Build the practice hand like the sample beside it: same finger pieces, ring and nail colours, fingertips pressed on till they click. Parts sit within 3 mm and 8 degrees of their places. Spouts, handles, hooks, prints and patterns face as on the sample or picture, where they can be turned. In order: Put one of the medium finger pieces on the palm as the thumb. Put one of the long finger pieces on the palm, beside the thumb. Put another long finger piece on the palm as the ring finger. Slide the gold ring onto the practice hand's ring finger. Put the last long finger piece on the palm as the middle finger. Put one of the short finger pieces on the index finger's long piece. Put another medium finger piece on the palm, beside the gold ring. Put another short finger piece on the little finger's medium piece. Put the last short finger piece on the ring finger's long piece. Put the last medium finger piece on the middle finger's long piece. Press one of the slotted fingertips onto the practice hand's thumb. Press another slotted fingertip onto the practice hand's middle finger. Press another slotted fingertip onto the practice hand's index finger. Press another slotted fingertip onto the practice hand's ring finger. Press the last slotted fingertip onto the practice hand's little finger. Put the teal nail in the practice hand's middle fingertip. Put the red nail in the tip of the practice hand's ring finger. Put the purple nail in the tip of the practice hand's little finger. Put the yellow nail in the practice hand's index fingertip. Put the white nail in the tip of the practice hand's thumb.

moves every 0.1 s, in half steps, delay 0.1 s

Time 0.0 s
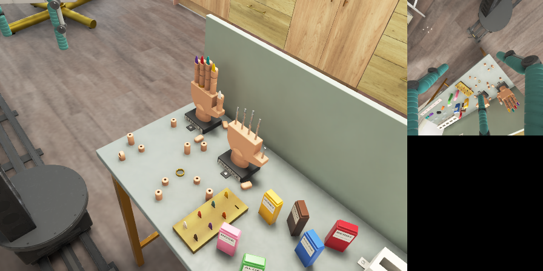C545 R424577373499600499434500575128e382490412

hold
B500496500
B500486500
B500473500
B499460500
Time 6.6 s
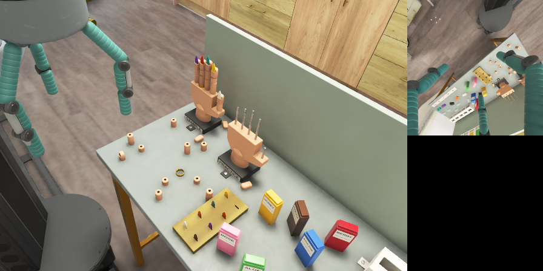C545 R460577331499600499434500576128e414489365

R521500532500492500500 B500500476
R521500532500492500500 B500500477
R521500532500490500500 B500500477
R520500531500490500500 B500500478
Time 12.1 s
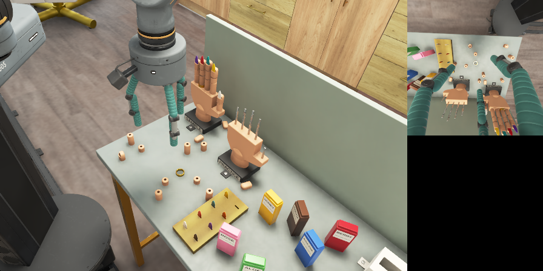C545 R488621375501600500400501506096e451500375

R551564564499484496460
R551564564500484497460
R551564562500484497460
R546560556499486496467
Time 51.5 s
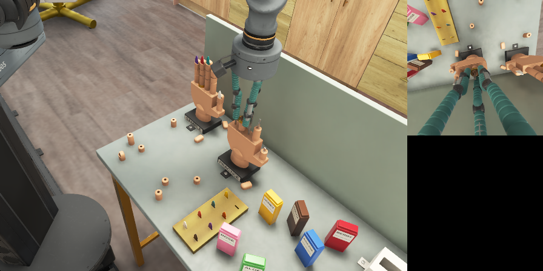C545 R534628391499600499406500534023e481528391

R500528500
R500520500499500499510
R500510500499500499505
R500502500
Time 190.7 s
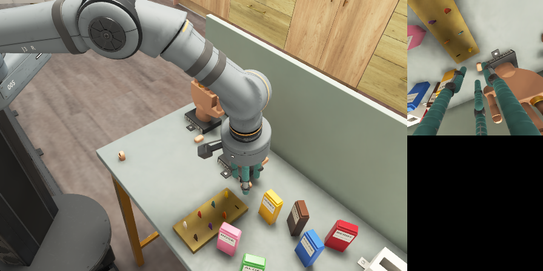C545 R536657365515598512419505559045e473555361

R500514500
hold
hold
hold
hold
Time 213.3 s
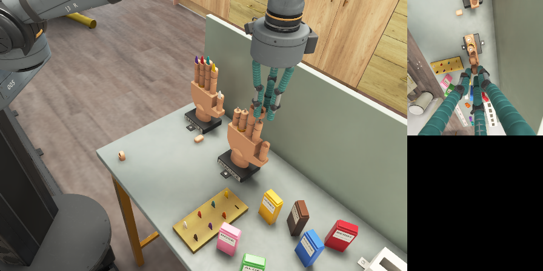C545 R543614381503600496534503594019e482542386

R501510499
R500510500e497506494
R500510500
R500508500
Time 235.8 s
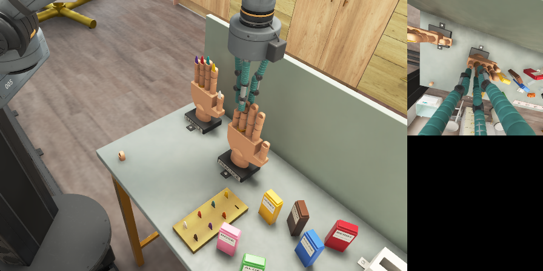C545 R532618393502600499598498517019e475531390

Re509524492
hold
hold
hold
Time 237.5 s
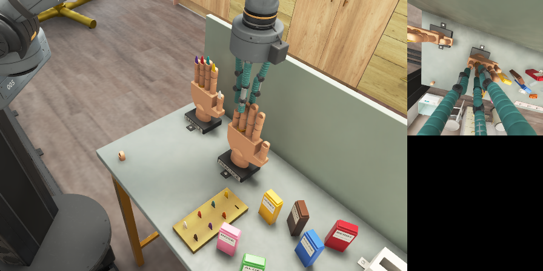C545 R532618393499600500598501517025e475532389

hold
hold
hold
hold
R500482500
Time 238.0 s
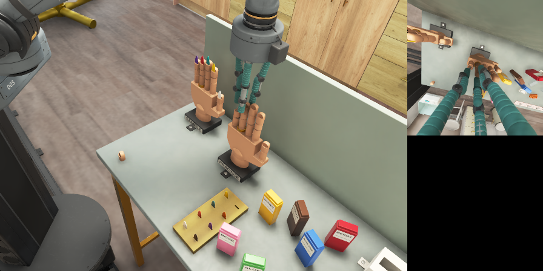C545 R533618393499600500598501517025e476533389

R499464501
R490454501
R479458501500500500505
R448478499500504500500
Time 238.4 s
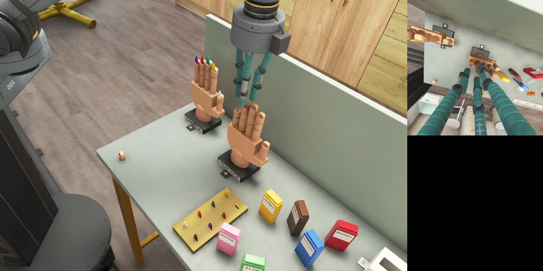C545 R532612393499600500598501517025e474530389

R419502498500506500500
R404526499500508500500
R402542500501508501500
R404554499500508503500
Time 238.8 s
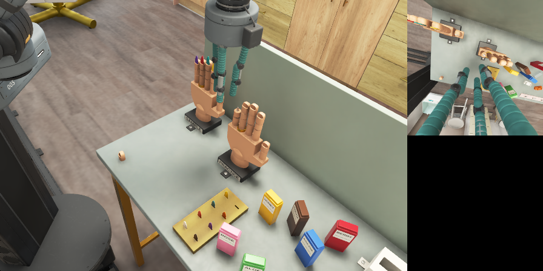C545 R517611393501600499599499514030e461518386

R407560499500508503500
R407560499501508501500
R407558499501508501500
R407560499499508501500
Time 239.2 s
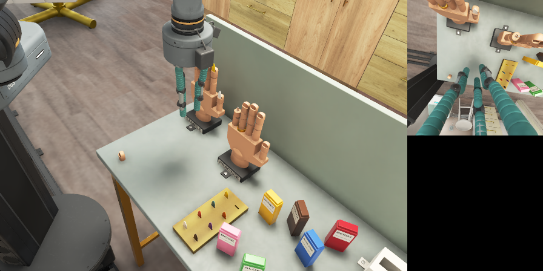C545 R496624393501600500600499508030e451513384

R408560500499508501500
R407560499501508501500
R408558498501508501500
R412558499501508501500e495524510
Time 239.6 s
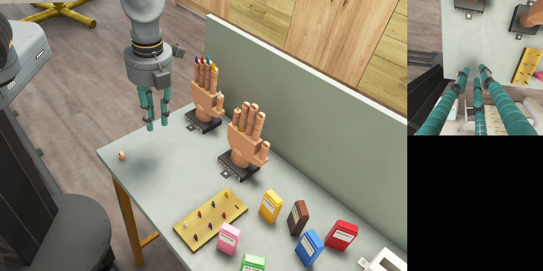C545 R476637393501600500600499502030e447512385

R422554501500506500500e488532511
R435546500500506500500e490530509
R452536501
R465534500500504503500
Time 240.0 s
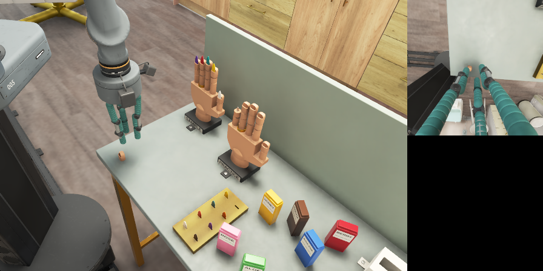C545 R459649393501600500600499497030e445517388

R473532500
R484528501
R494522500
R500514500
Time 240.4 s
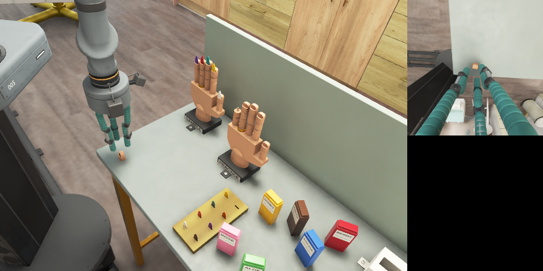C545 R452656394500600500600500495030e447523391

Re475508485
Re471502483
Re471504483
Re471504483
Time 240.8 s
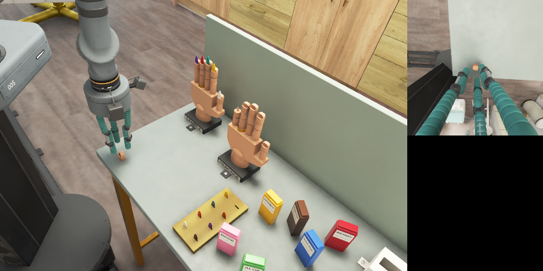C545 R453657394500600500600500495030e448525391

Re471504483
Re471504483
Re471502483
Re471502483
Re471502483
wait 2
R497512506500498500500
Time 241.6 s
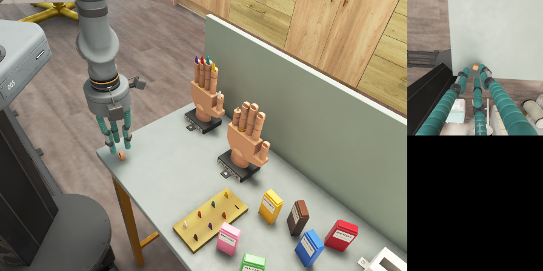C545 R452657394500600500600500495030e448525391

R494524511500496500500
R494534511500496500500
R497536506
R500532500
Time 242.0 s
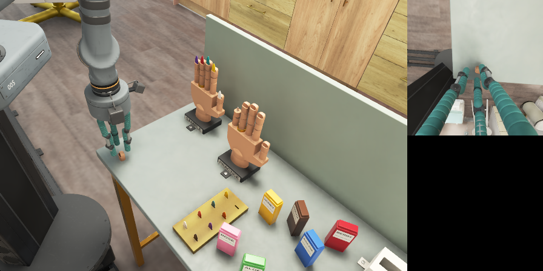C545 R451663395499600500600501497030e450529395

R500524500
R500514500
hold
Re482498492
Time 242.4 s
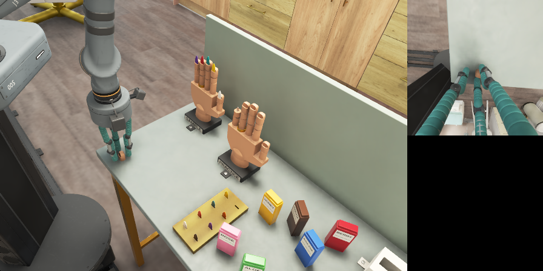C545 R451668395499600500600501497030e453535396

R500500500500498500478
hold
hold
hold
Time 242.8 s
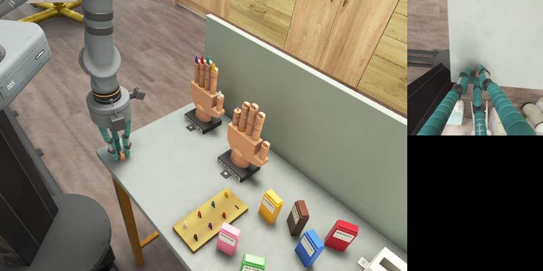C545 R451668395499600500600501498021e452535396

hold
hold
Re489498497
hold
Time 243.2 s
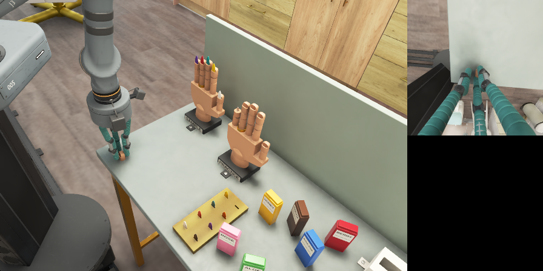C545 R451668395499600500600501498019e452535396

hold
hold
R500486500
R503470500
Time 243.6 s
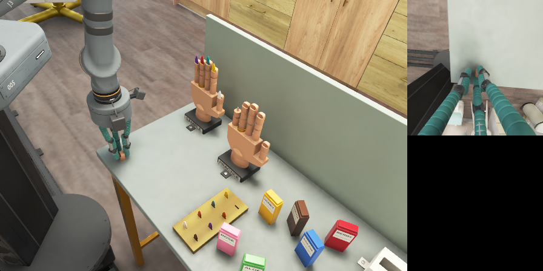C545 R451667395499600500600501498019e451535395

R523456501
R545448502500498500500
R569444501500494500500
R583442505500492500500e497464470
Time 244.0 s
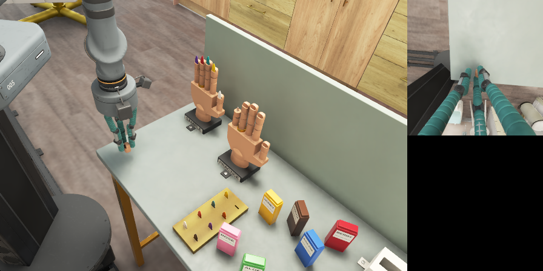C545 R458657395500600500600500499019e449526392

R590440504500494500500e500472473
R592442502499494499500
R593444504499492499500
R596444504499492499500
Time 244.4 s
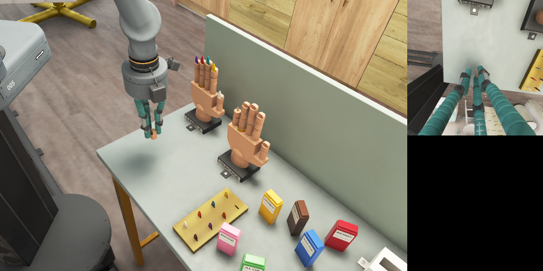C545 R478644396500600500600500505019e450520386

R593444504500494500500
R593444504500494500500
R593444504499492499500
R593444504499492499500
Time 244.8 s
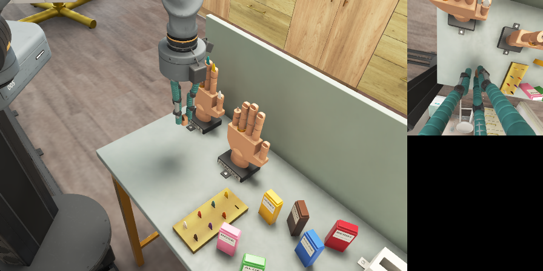C545 R498631397499600500600501510019e455519385

R593446504499494499500
R590448504499494499500
R579458503499494499500
R566468504499494499500
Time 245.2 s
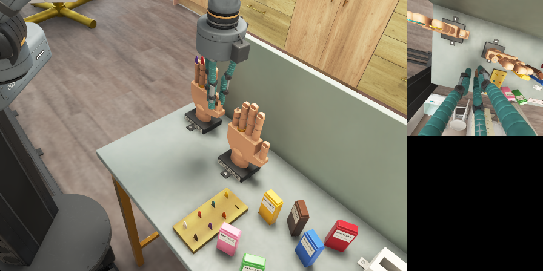C545 R517619397499600500599501514019e463522388

R554478502
R541490500500496497500
R524504500
R511512500
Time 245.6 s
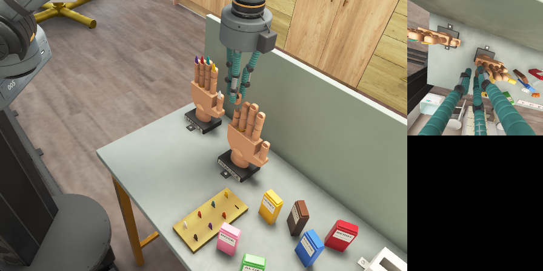C545 R528615398500600499598500518019e471527390

R503510500
R500504500
hold
hold
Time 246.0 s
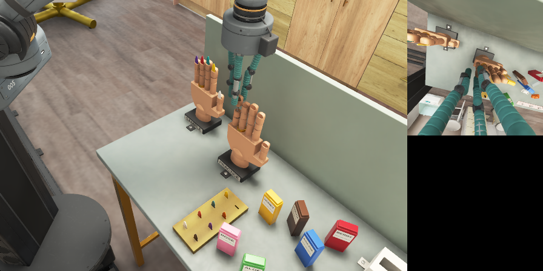C545 R528617398500600499598500518019e472529390

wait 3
R500502500
R500506500
R500510500500500503500
R500510500
R500510500500500500500
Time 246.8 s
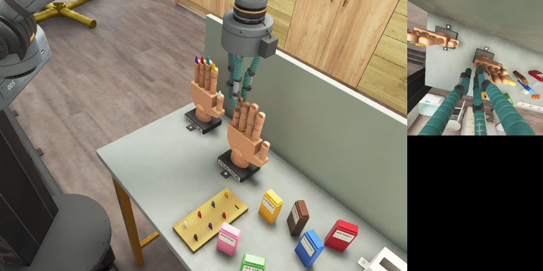C545 R528618398499600499598501518019e472530390

R500510500
R500508500
hold
hold
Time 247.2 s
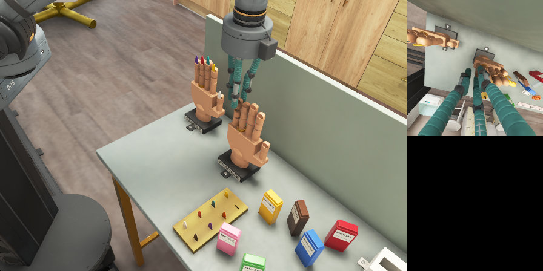C545 R529619398500600499598500518019e473530391

R500512500
R500516500
R500520500
R500524500
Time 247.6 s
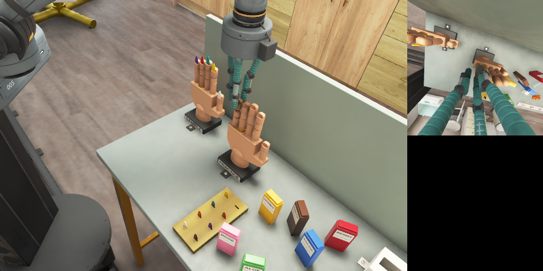C545 R529620398500600499598500518019e473530391

R500526500
R500530500
R500536500
R500540500
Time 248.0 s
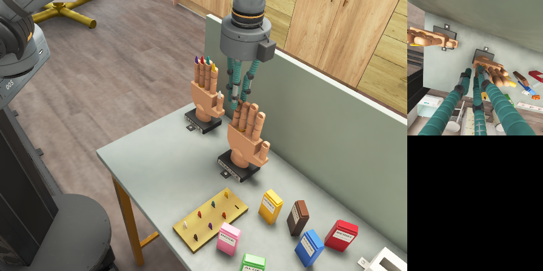C545 R529620398501600499598499518019e473530390

R500544500
R500546500
R500540500
hold
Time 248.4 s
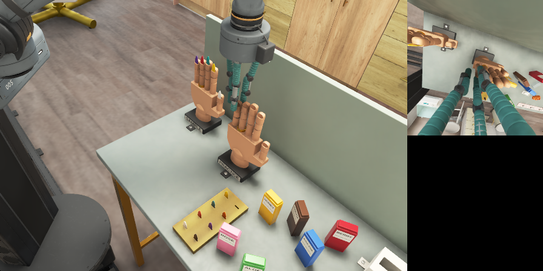C545 R529621398502600499598498518019e473531390

hold
R500532500
R500526500
R500518500
R500510500
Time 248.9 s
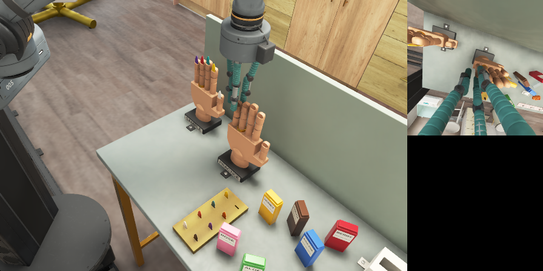C545 R529621398501600499598499518019e473531391

R500502500
R500498500
R500496500
hold
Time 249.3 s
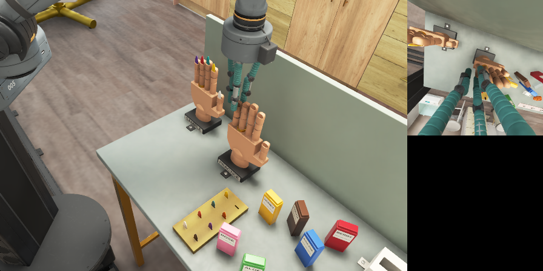C545 R529621398499600499598501518019e473531391

hold
R499498501500500500510
R499500501500500500506
hold
hold
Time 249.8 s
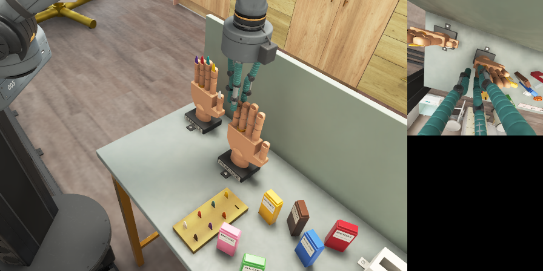C545 R529621398499600500598501518025e473531391

hold
hold
R500482500
R500466500
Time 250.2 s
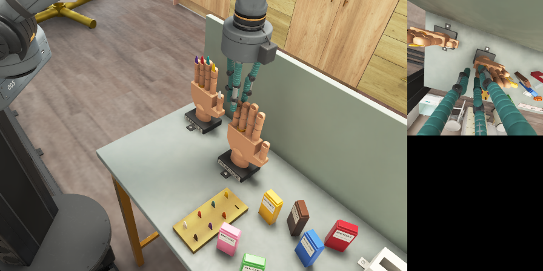C545 R528621398499600500598501518025e473531391

R499456499500498500500
R493458493500492500500
R478468482500474500500
R462484467500456500489
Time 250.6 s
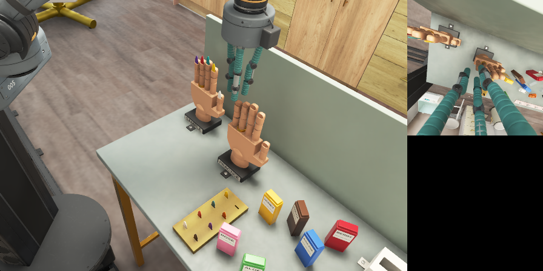C545 R527612397500600500597500523025e471527390

R458496460500448500500e463476463
R463506460500448500500
R472518461500448500500
R480526461501446501500
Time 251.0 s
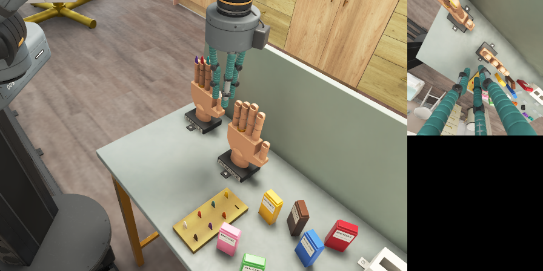C545 R519611388500600499582500558025e463522384

R486530461501446501500
R490534460500446500500
R493538460500446500500
R496540460500448500500
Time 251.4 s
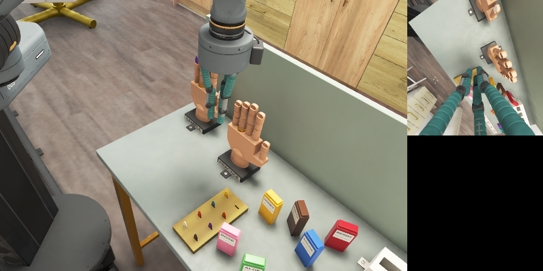C545 R516618380500600500551500586014e462522378

R499542460500448500500
R499544460500446500500
R500544459499446499500
R502544458499446499500
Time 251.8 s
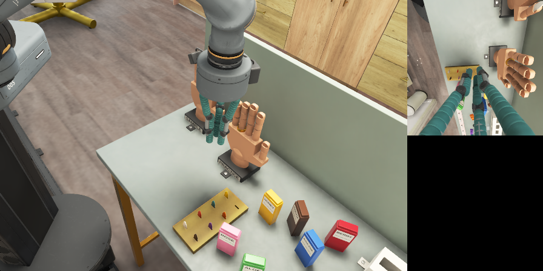C545 R516628371499600500513501599014e464526372

R502544460500446500500
R502546460500446500500
R503548459501448499500
R502546460501448499500
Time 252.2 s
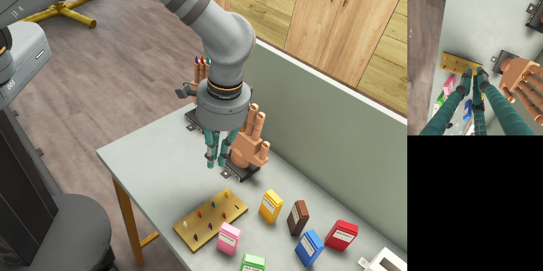C545 R516638362499600499473500596014e466532367

R502544463499452499500
R503540470499460499500
R501536477499468499500
R499534482500476500500
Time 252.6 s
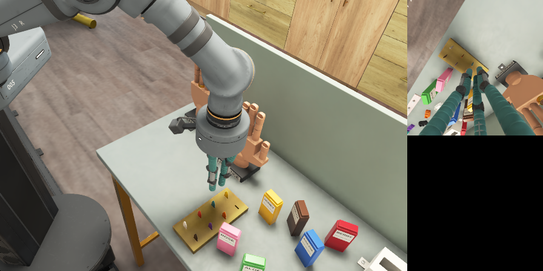C545 R516647355499600499442500582014e469538362

R500530489500486500500
R502524496
R500514500
hold
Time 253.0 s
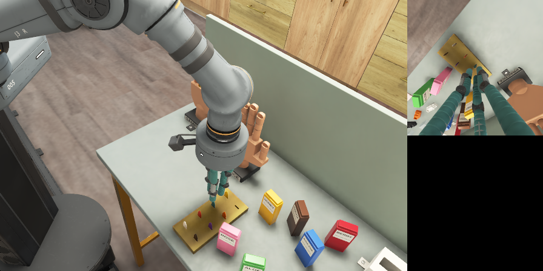C545 R516653353499600499435500576014e471543360

hold
hold
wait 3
R498512504
R497526506
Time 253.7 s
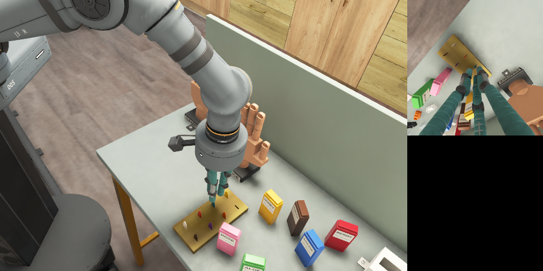C545 R516654353500600499435500576014e471543360

R497534506
R500536503
R499532501
R500524500
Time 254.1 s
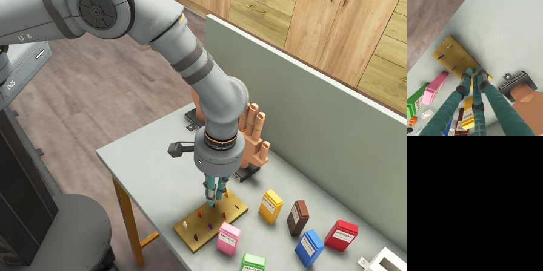C545 R516660354499600499435500576014e473547361

R500512500
hold
hold
R500500500500500500486
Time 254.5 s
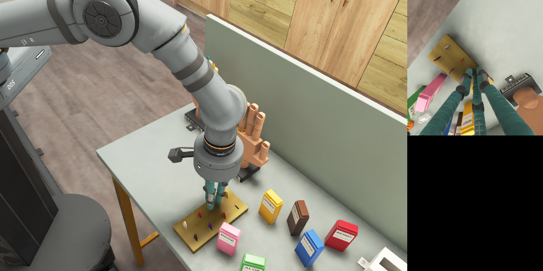C545 R516664354500600499435500576014e473549360

hold
hold
hold
hold
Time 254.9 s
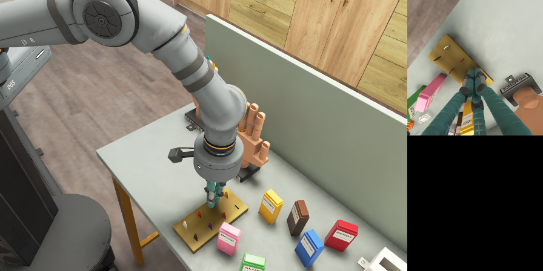C545 R516664354500600499435500576004e473549360

hold
hold
hold
R500482500e487492498
R501462501
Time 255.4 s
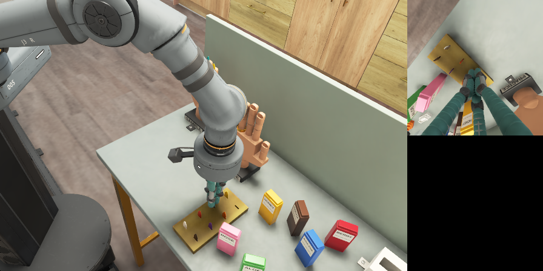C545 R516663354499600499435500576003e473549360

R507434510
R515414525
R522408539
R528410548
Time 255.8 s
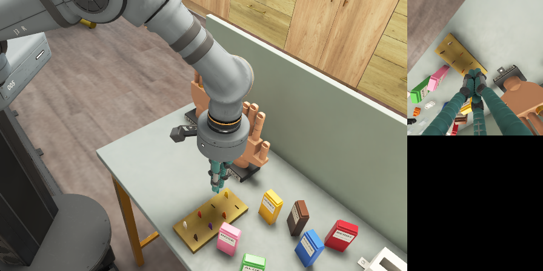C545 R518648357500600499435501576003e470542362

R532414552
R533416554
R535416555500498500500
R535416555
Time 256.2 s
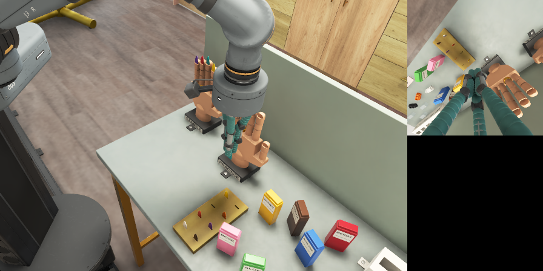C545 R525629369500600499435501576003e470534370

R532418555
R533422554
R529434547
R524448541
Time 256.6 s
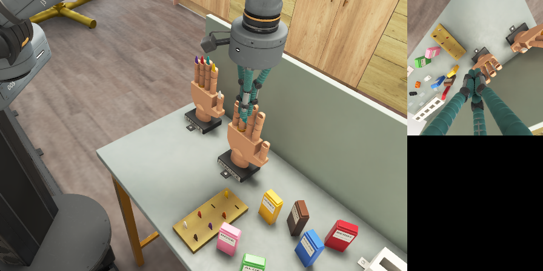C545 R532611380500600499435501576003e472531379

R518464532
R516476523
R509496513
R504512504
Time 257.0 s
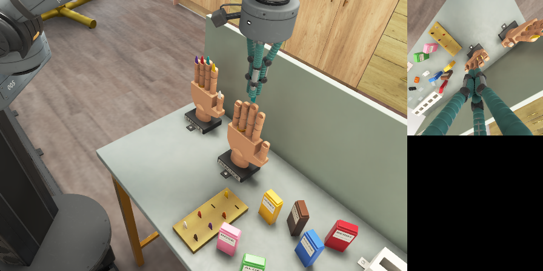C545 R536604386500600499435501576003e476533386

hold
hold
R500500500
hold
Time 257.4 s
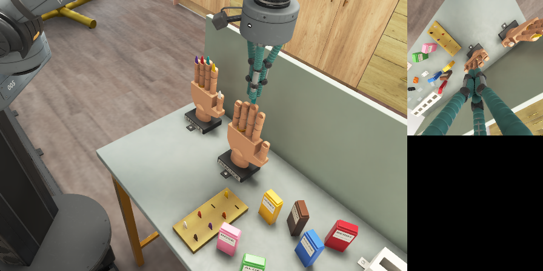C545 R536605387500600499435501576003e477534386

hold
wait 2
R500502500
R500506500
R500510500
